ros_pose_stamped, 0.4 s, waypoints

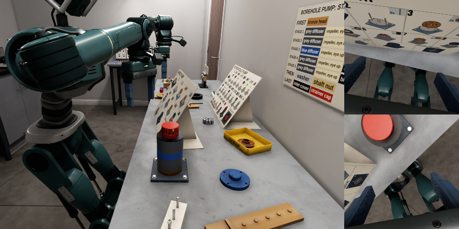R 337 -205 254, 0 -1 -100, -55 -83 0, 90. L 404 101 280, 0 0 -100, 0 -100 0, 110. Base. Camera 425 -850 457, 2 93 -37, 100 -1 1
right_pose: {position: {x: 0.3371, y: -0.2048, z: 0.2541}, orientation: {x: 0.957, y: -0.289, z: 0.002, w: 0.002}}
right_gripper: {position: 0.0902}
left_pose: {position: {x: 0.4043, y: 0.1012, z: 0.2804}, orientation: {x: 1.000, y: 0.001, z: 0.000, w: 0.000}}
left_gripper: {position: 0.1100}
base: {forward: 0.0000, left: 0.0000, turn_left: 0.000}

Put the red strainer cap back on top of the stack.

right_pose: {position: {x: 0.3345, y: -0.2028, z: 0.2540}, orientation: {x: 0.960, y: -0.280, z: 0.001, w: 0.003}}
left_pose: {position: {x: 0.4044, y: 0.1013, z: 0.2804}, orientation: {x: 1.000, y: 0.001, z: 0.001, w: 0.000}}
base: {forward: 0.0001, left: 0.0000, turn_left: 0.000}
